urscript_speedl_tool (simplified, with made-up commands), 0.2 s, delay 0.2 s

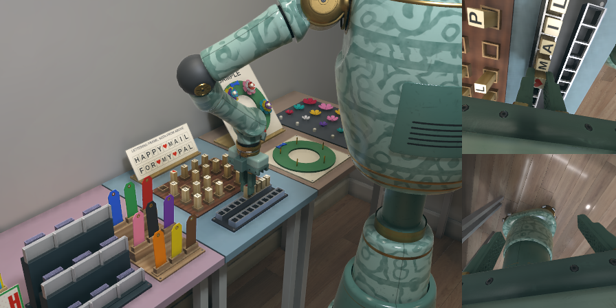R 634 838 1532, 0 100 0, 99 0 -10, 110. L 56 879 1375, 0 100 0, 75 0 -66, 15. Base. Camera 924, 0 49 87, 100 -1 0

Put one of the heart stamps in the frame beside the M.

right: speedl(in_tool([0.000, 0.000, 0.000, 0.00, 0.00, 0.00]), a=5)
right: rq_move(0)
left: speedl(in_tool([0.002, -0.002, 0.002, 0.00, 0.00, 0.00]), a=5)
left: rq_move(255)
set_base([0.000, 0.000, 0.00])
